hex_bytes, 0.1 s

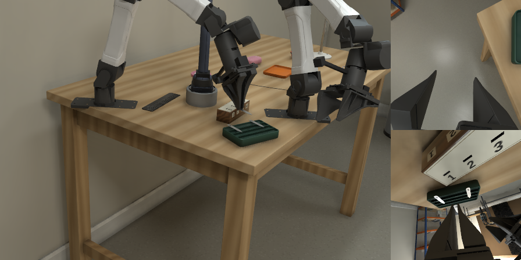R 151 494 1285, 37 78 -51, 84 -6 53, 8. L 365 460 1149, -25 83 -50, -40 38 83, 75. Camera 565, 2 41 91, 100 -5 0

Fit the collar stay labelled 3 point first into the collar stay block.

800800800800800800E6F800800800800800800000
